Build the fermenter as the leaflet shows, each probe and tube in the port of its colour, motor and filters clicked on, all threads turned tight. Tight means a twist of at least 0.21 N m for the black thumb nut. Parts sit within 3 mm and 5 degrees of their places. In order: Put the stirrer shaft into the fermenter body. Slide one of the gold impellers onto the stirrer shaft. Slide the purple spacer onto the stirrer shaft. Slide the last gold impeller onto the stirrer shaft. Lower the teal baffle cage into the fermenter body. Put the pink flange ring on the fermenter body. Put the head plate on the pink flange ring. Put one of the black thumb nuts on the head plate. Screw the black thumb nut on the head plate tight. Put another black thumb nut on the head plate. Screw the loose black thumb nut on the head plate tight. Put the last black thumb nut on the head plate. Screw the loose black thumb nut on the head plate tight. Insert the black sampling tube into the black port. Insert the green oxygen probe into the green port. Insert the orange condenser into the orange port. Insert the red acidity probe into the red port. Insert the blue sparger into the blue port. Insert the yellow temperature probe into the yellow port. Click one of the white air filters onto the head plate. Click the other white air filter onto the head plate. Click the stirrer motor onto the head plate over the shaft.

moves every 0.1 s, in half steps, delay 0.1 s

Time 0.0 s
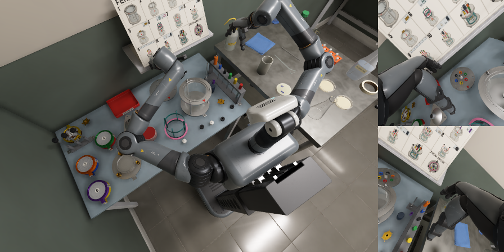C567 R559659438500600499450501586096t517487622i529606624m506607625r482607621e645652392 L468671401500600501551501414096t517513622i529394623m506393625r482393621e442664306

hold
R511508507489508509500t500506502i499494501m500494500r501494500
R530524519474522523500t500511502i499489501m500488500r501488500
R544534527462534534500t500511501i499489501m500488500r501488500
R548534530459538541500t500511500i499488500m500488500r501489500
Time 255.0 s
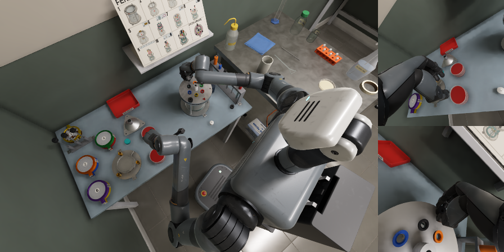C567 R495713424499600500436499576017t510528622i525558624m506564624r486543557e599672382 L461697318498600500579502438037t517480624i526427625m506427625r487460566e492694225

R505500504500540500500e476508495
R505500504502536499500t517544477i498479490m500473486
R505500504501524497500
hold
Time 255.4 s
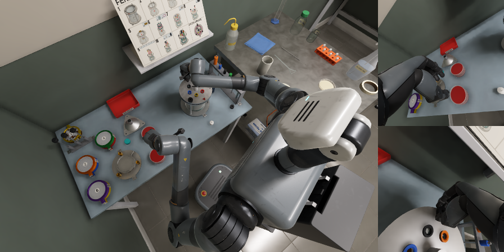C567 R494713424499600500458499591015t516528623i524556624m506564624r486543557e594674380 L461697318498600500579501438037t517480624i526427625m506427625r487460566e492694225

Rt499533481i498481491m500472487
Rt497523487i498479490
R514498489t498521489
R519490489499494498500t496511495i499486493m500487492r500499502
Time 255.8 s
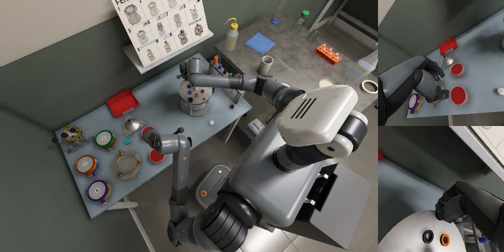C567 R493713426499600501462499593000t527550616i524556624m506557624r486543557e592674380 L461697319498600500579501438037t517480624i526427625m506427625r487460566e492694225

R522482489499490498500t493488505i500503499m500503498r500499505
R523472491499492498500t491471507i501514500m500514500r500498509
R521464492500490500500t490467507i501514500m500515500
R516474495500456500500t488466506m500514501
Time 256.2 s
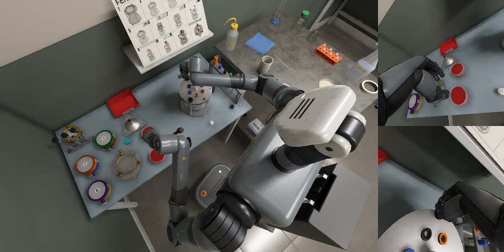C567 R494711425500600500457500590000t527547618i525561624m506562624r487542561e594673381 L460697319499600500579501438037t517480624i526427625m506427625r487460566e492694225

R502490499500416500500t496488501m500506500r500499502
R494500501501398497500t499498500i500502500m500501500 L497502502
R493502500500404500500t500503500
R495498499499440503500 L496500498
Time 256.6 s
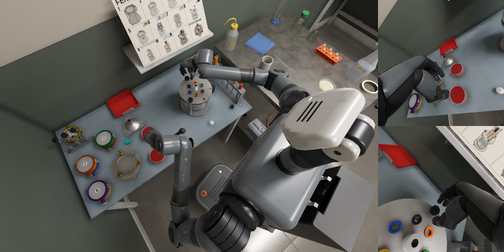C567 R498708425500600500425500566040t516517624i526572624m506574624r487540566e603667385 L462696319498600500578502438037t517480624i526427625m506427625r487460566e492694226

R499498498501478502500
R501508497t500501500
R502522499
R501528502 L501500502
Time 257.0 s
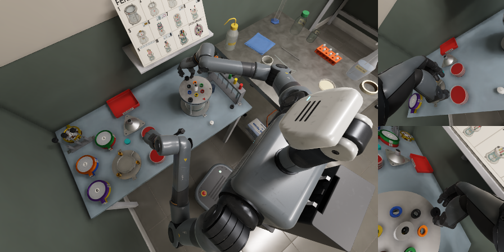C567 R496708425500600501406500534037t516520624i526573624m506573624r487540566e603664386 L461697318498600500579502438037t517480624i526427625m506427625r487460566e492694225

R501526502
R500516500 L501500502
R503504501t500503500i500498500m500497500 L501500502
Rt500505500i500496500m500495500
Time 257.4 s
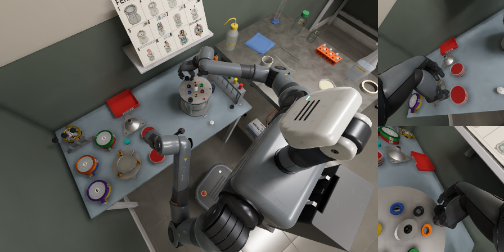C567 R496714425500600500406500534036t516520624i526573624m506573624r487540566e603665385 L461697318498600500579502438037t517480624i526427625m506427625r487460566e492694225

Rt500505500
Rt500505500i500496500m500495500
Rt500504500i500496500m500495500
Rt500504500i500496500m500495500
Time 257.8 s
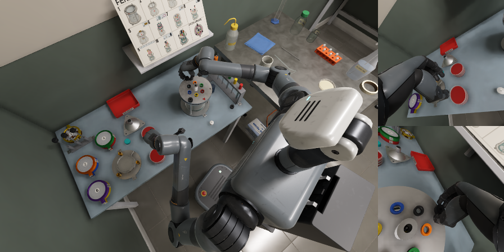C567 R497713425500600500406500534027t517525624i526569624m506568624r487540566e603665385 L461697319498600500579502438037t517480624i526427625m506427625r487460566e492694226

Rt500499500i500496500m500495500
Rt500501500i500501500m500499500
Rt502518495i499492498m500492497r500500499
Rt504536485i499484494m500484492r500500497
Rt507547475i498476491m500478488
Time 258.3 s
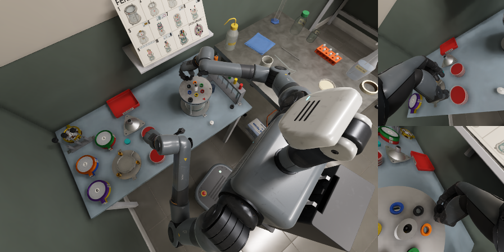C567 R497713425500600500406500534021t517527624i525566624m506564625r487540566e603665385 L461697319498600500579502438037t517480624i526427625m506427625r487460566e492694226

Rt507544476r500500497
Rt507544476i498476490m500477488r500500497
Rt508544476r500500497
Rr500500497
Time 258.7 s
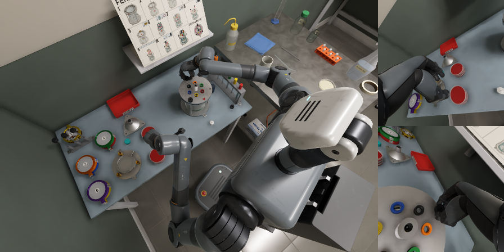C567 R497714425500600500406500534017t516530623i525565624m506564624r487540562e603665385 L461697319498600500579502438037t517480624i526427625m506427625r487460566e492694226

R500498500500502500500
R499498498500516500500r500501497
R500498500498530501500
R502498499498536501500
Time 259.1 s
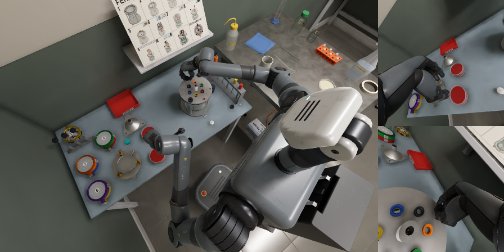C567 R497714425500600500409500541017t514530623i525565624m506564624r487541559e604666385 L461697319498600500579502438037t517480624i526427625m506427625r487460566e492694226

R502498499500538500500i498477491r500501499
R501498502502538499500
R500498500500536500500e489512493
R500498500500536500500t514543476r500501499
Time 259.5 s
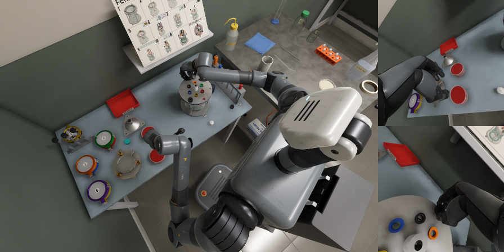C567 R497714425500600500422500562017t511531622i525565624m506563624r487542558e602670383 L461697319498600500579502438037t517480624i526427625m506427625r487460566e492694226

R502498499500538500500
R502498499500538500500t517544476r500501499
R502498499499538498500
R502498499499538498500t520544476
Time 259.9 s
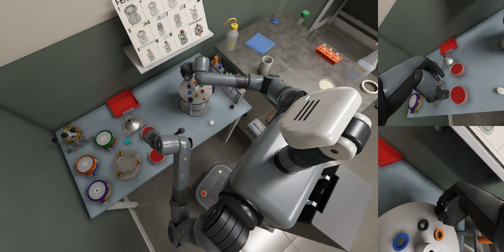C567 R496714425499600500444499583016t508531622i525564624m506563624r486543557e599673381 L461697319498600500579502438037t517480624i526427625m506427625r487460566e492694226

R502498499500536500500
R502498499500524500500
Rt521544475
hold
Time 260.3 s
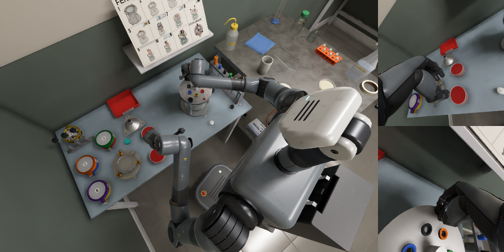C567 R496713425499600500461499592016t508531622i525564624m506563624r486543556e594676379 L461697319498600500579502438037t517480624i526427625m506427625r487460566e492694226

hold
R502498499499510498500t522544474i498477490
R501498497499516498500
R501500497500516500500
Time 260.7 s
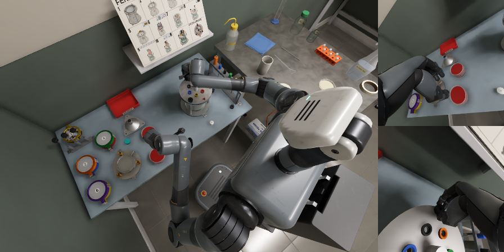C567 R497713425500600500464500593016t510531622i525564624m506562624r486543556e593676379 L461697319498600500579502438037t517480624i526427625m506427625r487460566e492694226

R501500497500516500500
R501500497499518498500
R499500498500516500500
R492498498501510502500t512543475i498472488m500484491 L499500498
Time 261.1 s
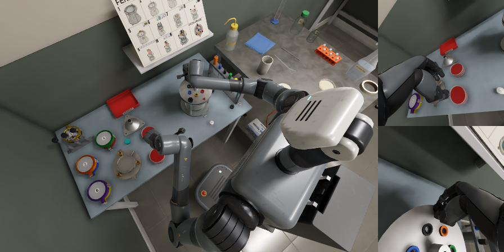C567 R498714425500600500474500597015t519531623i525567624m506559623r486543556e591677378 L462697319498600500579502438037t517480624i526427625m506427625r487460566e492694226

hold
R489498497i498470488m500490495
L495502499
R487498498t508534484i498477492m500493496
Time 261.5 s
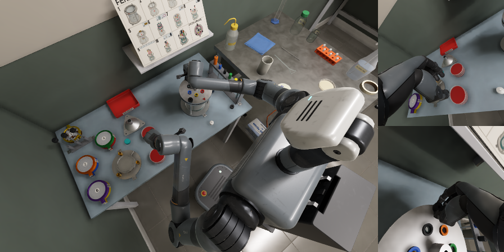C567 R498714425500600501477500597013t520532623i525568625m506555621r486543556e591677377 L462696319498600500579502438037t517480624i526427625m506427625r487460566e492694226

R487498498498498501500t503512497i499492498m500497499
R486498499498494501500t500499500i500501500m500501500
R486498499500494500500t500499500i500501500
R487496498501494502500t501499500i500502500m500502500
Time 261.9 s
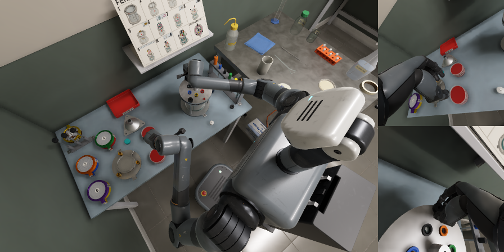C567 R498714425500600500475500597015t519530623i525568625m506555621r486543556e591677378 L462696318498600500579502438037t517480624i526427625m506427625r487460566e492694225

R486488497t501499499i500503500m500503500 L497500499
R486480497t501495500i501506500m500510501r500499502
R486470497t499491500i501507500m500517502r500499505e496488509
R491470496500492500500t498491500i500504500m500517502r500497507 L497502499
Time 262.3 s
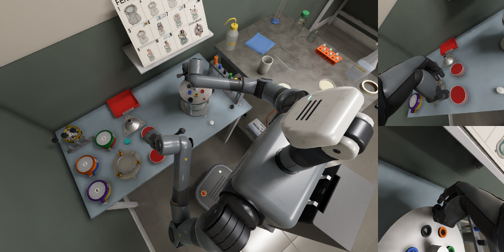C567 R497711425500600500473500596026t519525623i526573625m506562622r487542557e591677378 L462696318498600500579502438037t517480624i526427625m506427625r487460566e492694225

R502480499499464498500t498495500i500501500m500511502r500498507 L500502500
R505490501500434500500t499500500i500497500m500503501r500499505
R507496503500420500500m500498501r500500503 L505498504
R504498502500418500500t499502500r500500502 L503498505
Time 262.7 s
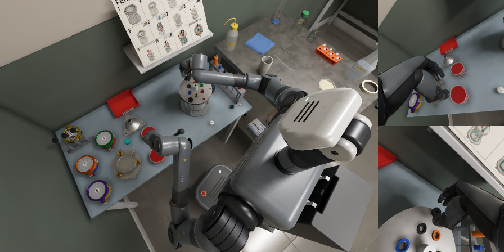C567 R496708425501600500442500582039t517519623i526574625m506575624r487540565e596673381 L461697318498600500579502439037t517480624i526427625m506427625r487460566e492694225

R500500500501416502500
R497498499501422502500
R497498499501450502500 L498500497
R500502500
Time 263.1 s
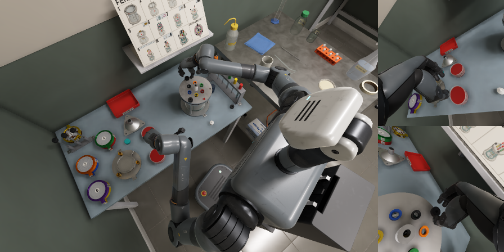C567 R496707425500600501407500537036t517521623i526573625m506573625r487540566e603666385 L461697319498600500579502438037t517480624i526427625m506427625r487460566e492694226

R502512499
R500520500
R500526500
R500526500
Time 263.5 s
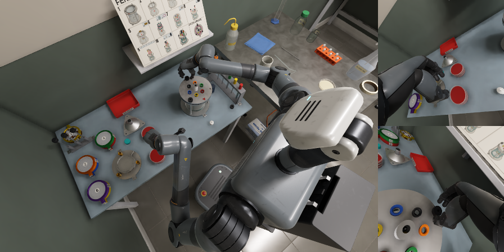C567 R497711425500600500406500534036t517521623i526573625m506573625r487540566e603666385 L461697319498600500579502438037t517480624i526427625m506427625r487460566e492694226

R500516500
R499504498t500501501i500497500m500496500 L499500498
Rt500504501i499495500m500494500
Ri499494500
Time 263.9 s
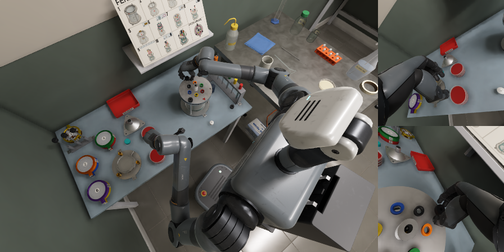C567 R496713425500600500406500534034t517521624i526572625m506571625r487540566e603667384 L461697319498600500579502438037t517480624i526427625m506427625r487460566e492694226

Rt500506500i499494500m500494500
R501500502t500506500i499494500m500494500 L501500502
Rt500506500i499494500m500494500
Rt500502499i500498499m500498499
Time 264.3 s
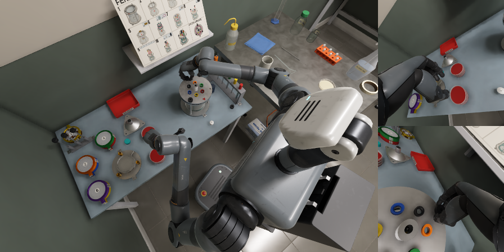C567 R496713425500600500406500534023t517526624i525565625m506565626r487540566e603667384 L461697319498600500579502438037t517480624i526427625m506427625r487460566e492694225

Rt502519494i499490497m500490496r500500499
Rt504536484i499482493m500482491r500500497
Rt506547475i498475490m500476487
Rr500500497
Ri498474489m500476487r500500497
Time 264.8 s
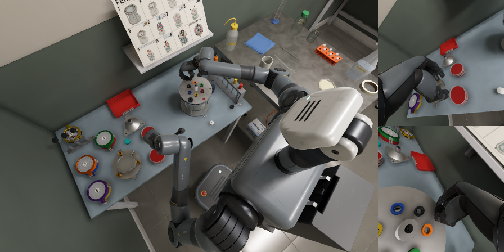C567 R496714425500600500406500534018t517529623i525564625m506564625r487540564e603667384 L461697319498600500579502438037t517480624i526427625m506427625r487460566e492694226

Rr500500497
Rr500500497
hold
R501498502500502500500r500501497
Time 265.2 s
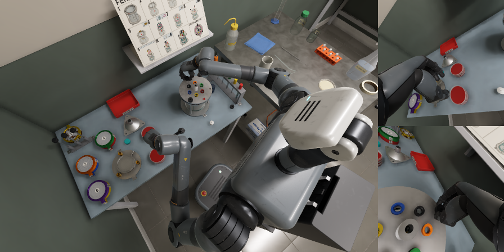C567 R497714425500600500406500534018t517530623i525564625m506564625r487540561e603667384 L461697319498600500579502438037t517480624i526427625m506427625r487460566e492694226

R500498500500514500500
R500498500500528500500e500508496
R500498500500536500500r500501498
R501498502500536500500
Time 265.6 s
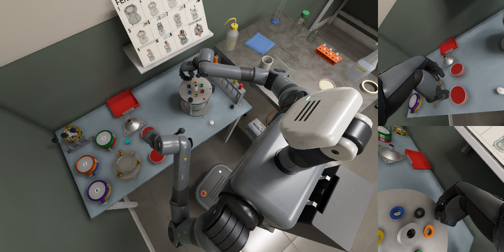C567 R496714424500600500410500545018t515530623i525563625m506564625r487541558e603668384 L461697319498600500579502438037t517480624i526427625m506427625r487460566e492694226

R501498502500536500500
R502498503500538500500
R502498503500538500500t514545476i498477490m500474487r500501500
R505498504499538498500
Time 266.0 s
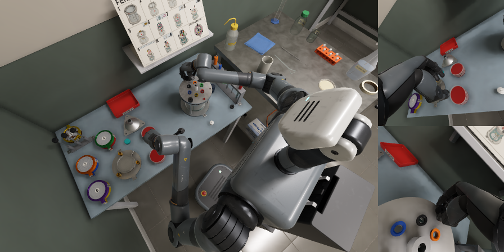C567 R496714424499600500426499567017t509530622i525561624m506565625r487542556e601672381 L461697319498600500579502438037t517480624i526427625m506427625r487460566e492694226

R505498504499538498500
R505498504500538500500t519545476i498479491m500473486
R507498503500540500500
R508498505499538498500t523545475i498481491m500473485
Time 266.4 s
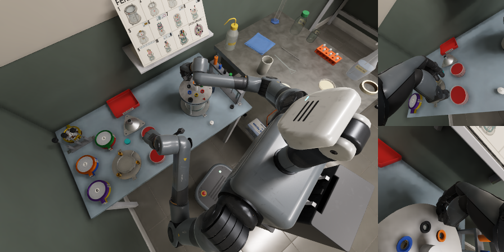C567 R495714424499600500443500582015t505530622i525559624m506565625r486543556e596676379 L461697319498600500579502438037t517480624i526427625m506427625r487460566e492694226

R509498504501524497500
R508498502501512497500t526546475i499482492
hold
Rt527546474m500472485
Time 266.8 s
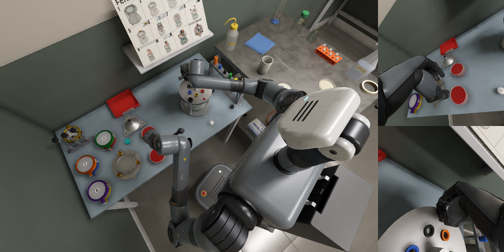C567 R495714424499600501460499592015t504530622i525558624m506566625r486543556e593677378 L461697319498600500579501438037t517480624i526427625m506427625r487460566e492694226

Rt521538483i499486494m500478490
R509498504499502498500t508514497i500495498m500492497
R510498506499500498500t499500500i500500499m500501500
R510498506499498498500t499499500i500501500m500501500
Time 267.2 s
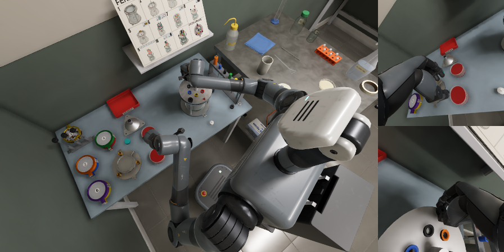C567 R495714424499600500459499591016t505529622i525559624m506566625r486543556e593677378 L461697319498600500579501438037t517480624i526427625m506427625r487460566e492694226

R512496504499498498500t499499500i500501500m500502500 L504498500
R512490504t500498499i500502500m500502500
R509482504t502494500i500505500m500505500r500499502
R505476501500500500500t507491500i501510499m500509499r500499505e503488510
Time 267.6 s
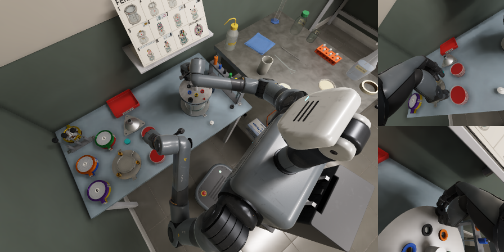C567 R496713425500600500457500591022t504527622i525563625m506568626r486543556e594677378 L461697319498600500579501438037t517480624i526427625m506427625r487460566e492694226

R501474497t509493501i501511499m500506499r500497506
R498484497t509497501i501508500m500501499r500498506 L498500497
R495496496t506500501i500502501r500499505
Rt504501501r500500504
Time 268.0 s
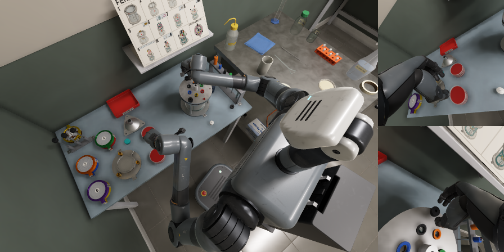C567 R497708425500600500458500591039t512519623i526574624m506575625r487540562e594675380 L462697319498600500579502438037t517480624i526427625m506427625r487460566e492694226

R500500500
hold
hold
R503498501
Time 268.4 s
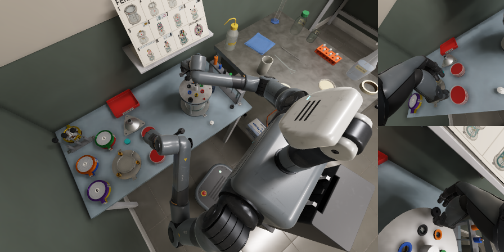C567 R496708425500600500458500591037t516520624i526573625m506573625r487540566e594675380 L461697318498600500579502438037t517480624i526427625m506427625r487460566e492694225

hold
L501500502
R503500501
hold
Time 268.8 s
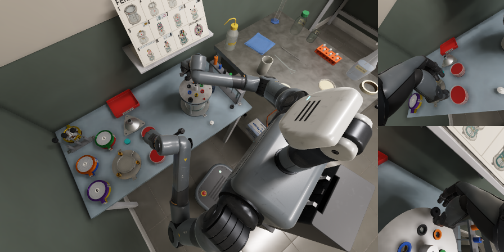C567 R496708425500600500457500590036t516520624i526573625m506573625r487540566e594675380 L461697318498600500579502438037t517480624i526427625m506427625r487460566e492694225

hold
R502478499500496500500t501496500i500504500m500504500
R501458495500488500500
R501452483500478500500
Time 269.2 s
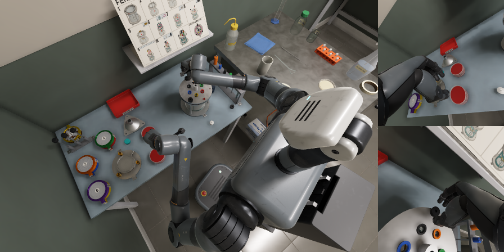C567 R497707425500600500457500590037t516520624i526573625m506573625r487540566e594674380 L461697319498600500579502438037t517480624i526427625m506427625r487460566e492694225

R500460469502470499500
R496470458500464500500
R490482452500464500500
R485492448500464500500
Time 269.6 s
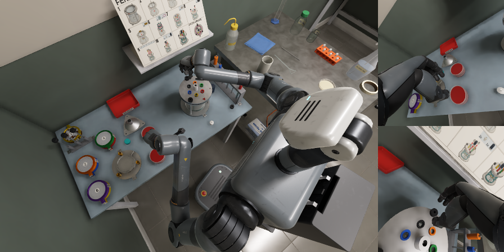C567 R496697419500600500438500579044t517516624i526577625m506577625r487540566e598672382 L461697319498600500579502438037t517480624i526427625m506427625r487460566e492694225

R487498447500462500500
R487502447500464500500
R489506446499464498500
R490506448499464498500
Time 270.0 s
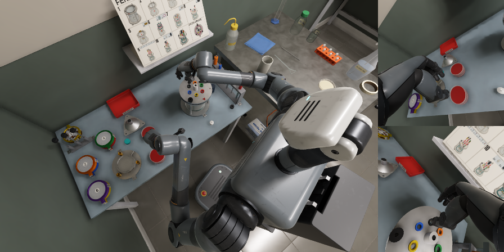C567 R493697407500600501419499558044t517516624i526577625m506577625r487540566e601671382 L461697319498600500579502438037t517480624i526427625m506427625r487460566e492694225

R493506449500464500500
R496504451498464501500
R497498453498464501500
R499492456500464500500
